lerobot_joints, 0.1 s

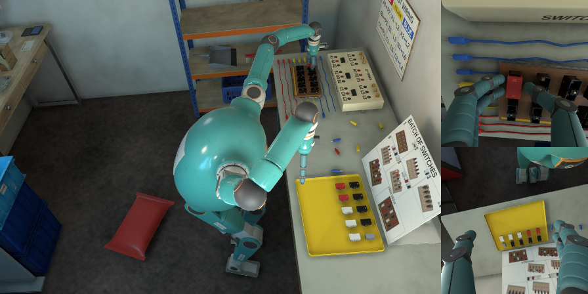R joints 8 139 67 105 -35 104 152, 320 -190 1153, 0 0 -100, 0 100 0, 126, tips 0 -75 146, 12 74 147, -12 74 147. L joints 107 111 -106 54 -64 78 -120, 353 762 868, -1 5 -100, 13 -99 -5, 32, tips 0 25 145, 12 -24 147, -12 -24 146. Torso joints 368. Base. Camera 299 -1040 2188, -20 64 -74, 98 17 -12
{"right_j1.pos": 8.5, "right_j2.pos": 139.4, "right_j3.pos": 66.8, "right_j4.pos": 104.9, "right_j5.pos": -35.1, "right_j6.pos": 104.2, "right_j7.pos": 152.1, "right_grip.pos": 100, "right_thumb_x.pos": 0.0, "right_thumb_y.pos": -74.9, "right_thumb_z.pos": 145.6, "right_index_x.pos": 11.5, "right_index_y.pos": 73.6, "right_index_z.pos": 146.7, "right_middle_x.pos": -11.5, "right_middle_y.pos": 73.6, "right_middle_z.pos": 146.7, "left_j1.pos": 107.3, "left_j2.pos": 111.3, "left_j3.pos": -105.5, "left_j4.pos": 53.8, "left_j5.pos": -63.9, "left_j6.pos": 78.2, "left_j7.pos": -120.3, "left_grip.pos": 25, "left_thumb_x.pos": 0.0, "left_thumb_y.pos": 24.6, "left_thumb_z.pos": 144.7, "left_index_x.pos": 11.5, "left_index_y.pos": -23.9, "left_index_z.pos": 146.7, "left_middle_x.pos": -11.5, "left_middle_y.pos": -24.4, "left_middle_z.pos": 146.1, "t1.pos": 367.7, "forward.pos": 0.0, "left.pos": 0.0, "turn_left.pos": 0.0}

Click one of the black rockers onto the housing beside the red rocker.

{"right_j1.pos": 8.5, "right_j2.pos": 139.4, "right_j3.pos": 66.8, "right_j4.pos": 104.9, "right_j5.pos": -35.1, "right_j6.pos": 104.2, "right_j7.pos": 152.1, "right_grip.pos": 100, "right_thumb_x.pos": 0.0, "right_thumb_y.pos": -74.9, "right_thumb_z.pos": 145.6, "right_index_x.pos": 11.5, "right_index_y.pos": 73.6, "right_index_z.pos": 146.8, "right_middle_x.pos": -11.5, "right_middle_y.pos": 73.6, "right_middle_z.pos": 146.8, "left_j1.pos": 107.5, "left_j2.pos": 111.4, "left_j3.pos": -105.1, "left_j4.pos": 53.7, "left_j5.pos": -64.4, "left_j6.pos": 78.7, "left_j7.pos": -120.2, "left_grip.pos": 26, "left_thumb_x.pos": 0.0, "left_thumb_y.pos": 26.6, "left_thumb_z.pos": 145.7, "left_index_x.pos": 11.5, "left_index_y.pos": -25.9, "left_index_z.pos": 146.7, "left_middle_x.pos": -11.5, "left_middle_y.pos": -25.4, "left_middle_z.pos": 147.1, "t1.pos": 367.7, "forward.pos": 0.1, "left.pos": -0.2, "turn_left.pos": 0.0}
